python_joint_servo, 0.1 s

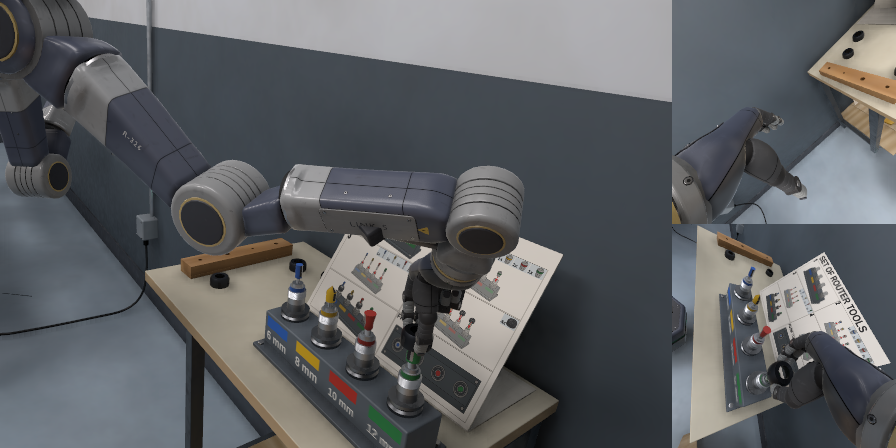R joints 53 60 12 39 26 -109 -103, 437 -566 184, 0 0 -100, 62 78 0, 35, tips 15 23 124, 24 73 125, 6 72 125, -10 43 56, -22 41 51. L joints 19 15 24 120 25 -109 -41, 383 338 219, 0 0 -100, -98 19 0, 96, tips 15 12 123, 21 -106 124, 4 -106 125, -13 -107 122, -28 -104 102. Torso joints 680. Base. Camera -28 -929 529, 61 72 -34, 78 -61 11
right.servo_j([0.921, 1.039, 0.208, 0.684, 0.451, -1.909, -1.798])
right.gripper.move(0.035)
right.move_thumb(0.015, 0.023, 0.124)
right.move_index(0.024, 0.073, 0.125)
right.move_middle(0.006, 0.072, 0.125)
right.move_ring(-0.010, 0.043, 0.056)
right.move_little(-0.022, 0.041, 0.051)
left.servo_j([0.338, 0.260, 0.418, 2.097, 0.438, -1.904, -0.720])
left.gripper.move(0.096)
left.move_thumb(0.015, 0.012, 0.123)
left.move_index(0.021, -0.106, 0.124)
left.move_middle(0.004, -0.106, 0.125)
left.move_ring(-0.013, -0.107, 0.122)
left.move_little(-0.028, -0.104, 0.102)
torso.move(0.680)
base.move(0.000, 0.000, 0.000)

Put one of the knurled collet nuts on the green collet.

right.servo_j([0.925, 1.022, 0.204, 0.654, 0.449, -1.870, -1.823])
right.gripper.move(0.020)
right.move_thumb(0.016, 0.040, 0.120)
right.move_index(0.023, 0.063, 0.123)
right.move_middle(0.006, 0.064, 0.123)
right.move_little(-0.021, 0.041, 0.052)
